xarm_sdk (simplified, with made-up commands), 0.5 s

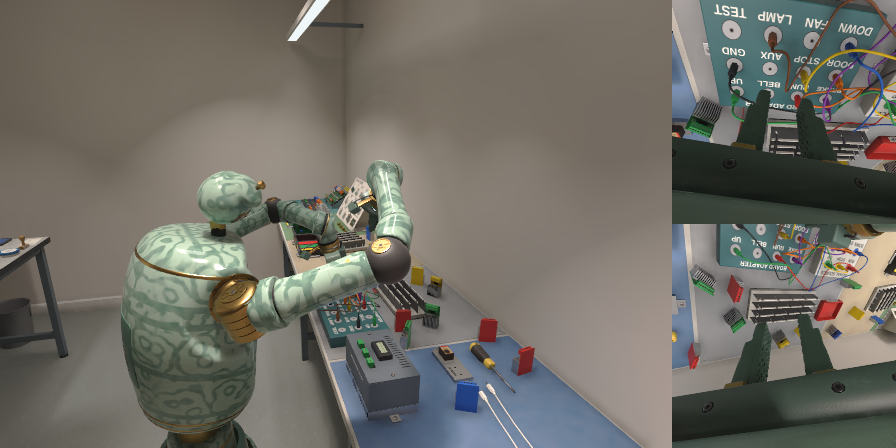R 535 -79 385, 23 46 -86, -24 88 41, 27. L 490 68 182, 25 0 -97, 35 93 9, 27. Base. Camera -97 -980 730, 46 84 -28, 87 -48 -1
right.set_servo_cartesian([535.0, -79.0, 385.1, 154.2, 17.9, -173.5])
right.set_gripper_position(212)
left.set_servo_cartesian([489.6, 67.8, 181.8, 174.7, 13.6, 158.3])
left.set_gripper_position(209)
base.move(0.0, 0.0, 0.0)

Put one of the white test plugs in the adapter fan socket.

right.set_servo_cartesian([535.6, -79.2, 384.8, 154.1, 17.9, -173.5])
left.set_servo_cartesian([576.1, 114.9, 201.5, 177.0, 0.6, 109.8])
base.move(-0.1, 0.0, 0.0)
